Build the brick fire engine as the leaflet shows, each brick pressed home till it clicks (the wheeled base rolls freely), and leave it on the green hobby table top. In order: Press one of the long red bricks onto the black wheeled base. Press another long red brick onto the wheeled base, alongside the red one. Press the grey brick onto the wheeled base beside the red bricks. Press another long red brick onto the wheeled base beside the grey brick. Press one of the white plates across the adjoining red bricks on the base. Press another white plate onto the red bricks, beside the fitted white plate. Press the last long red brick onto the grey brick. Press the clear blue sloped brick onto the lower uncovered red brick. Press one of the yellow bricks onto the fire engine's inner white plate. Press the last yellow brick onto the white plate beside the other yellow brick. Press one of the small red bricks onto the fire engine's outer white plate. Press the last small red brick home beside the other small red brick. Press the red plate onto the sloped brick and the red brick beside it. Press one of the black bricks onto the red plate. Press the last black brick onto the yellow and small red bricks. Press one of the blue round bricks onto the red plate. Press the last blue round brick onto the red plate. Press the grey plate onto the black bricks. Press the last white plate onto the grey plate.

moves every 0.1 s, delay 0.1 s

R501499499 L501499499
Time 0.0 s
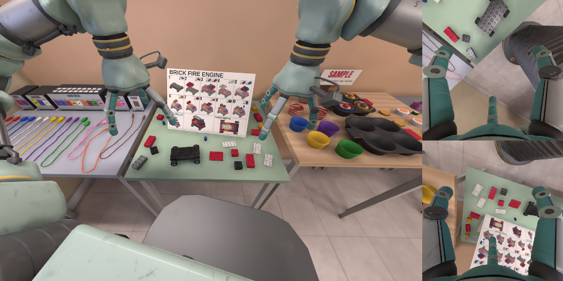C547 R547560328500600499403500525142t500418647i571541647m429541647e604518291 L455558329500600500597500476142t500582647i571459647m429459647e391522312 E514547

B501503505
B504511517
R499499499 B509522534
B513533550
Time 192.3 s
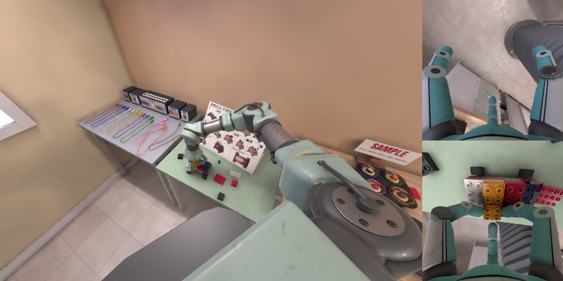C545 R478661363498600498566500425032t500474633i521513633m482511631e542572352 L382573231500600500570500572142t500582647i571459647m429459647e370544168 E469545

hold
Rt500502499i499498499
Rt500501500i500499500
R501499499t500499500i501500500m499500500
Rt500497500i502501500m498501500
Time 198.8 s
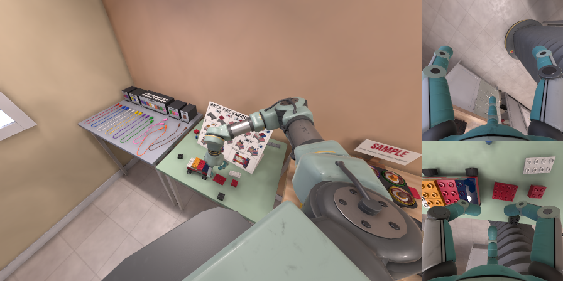C545 R510658350499600501561501421044t500470633i526515632m474515633e576568347 L382573231500600500570500572142t500582647i571459647m429459647e369544168 E469545

R555531473499503500500e539509481
R543528479500502500500e527510484
R527521487e513507491
R514514492e506506495
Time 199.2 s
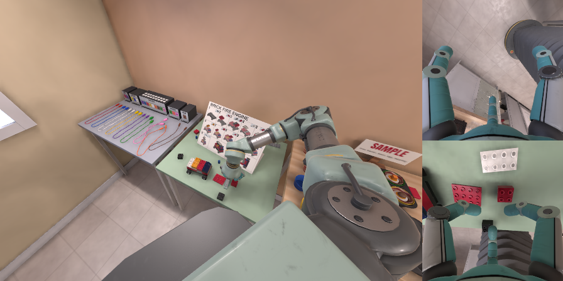C545 R527668342499600500559500419044t500470633i526515632m474515633e587571341 L381573231500600500570500572142t500582647i571459647m429459647e369544169 E469545

R506507497e499504499
Re499502500
hold
hold
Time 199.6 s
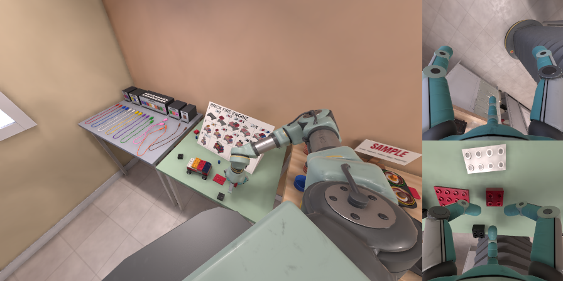C545 R530671341500600500559500419044t500470633i526515632m474515633e588572341 L382573231500600500570500572142t500582647i571459647m429459647e369544169 E469545

hold
hold
hold
R500499499
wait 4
R500499499
hold
hold
R502502500
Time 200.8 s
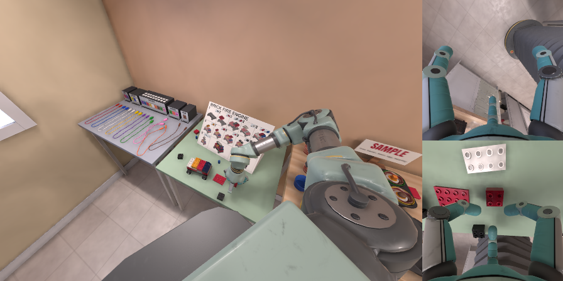C545 R530671340500600500559500419044t500470633i526515632m474515633e588572341 L382573231500600500570500572142t500582647i571459647m429459647e369544169 E469545

R503504500500501499500
R504509501
R504512501
R504513500
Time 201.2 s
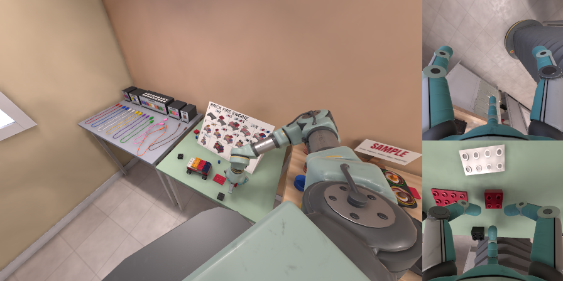C545 R531673341501600500558500418044t500470633i526515632m474515633e587573341 L382573231500600500570500572142t500582647i571459647m429459647e369544169 E469545

R502510499t500506500i496498500m504498500
Ri491495500m509495500
Rt500506500i496498500m504497500
Rt500501500m504497500
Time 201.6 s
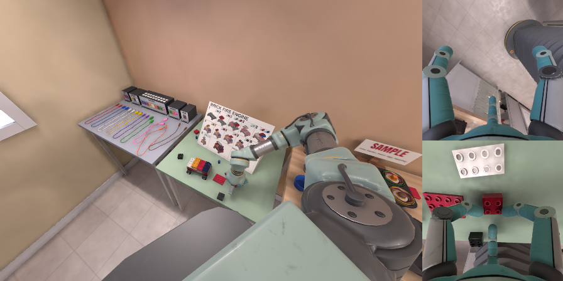C545 R531676341500600500558500418034t500474633i522513633m480512633e587575341 L382573231500600500570500572142t500582647i571459647m429459647e369544169 E469545

R501500499t500500499i498498498m501499499
Ri497497498
R500499500t500502499m502499499
R496493503500503500500
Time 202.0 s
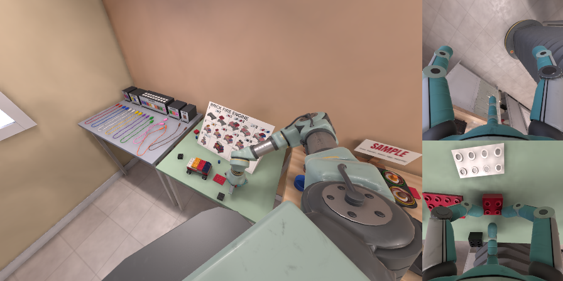C545 R531676341501600500558500418033t500474633i521513632m481511632e587575341 L382573231500600500570500572142t500582647i571459647m429459647e369544169 E469545

R489486507500508500500
R477472514500517500500
R465461520500525500500
R452452527500533500500
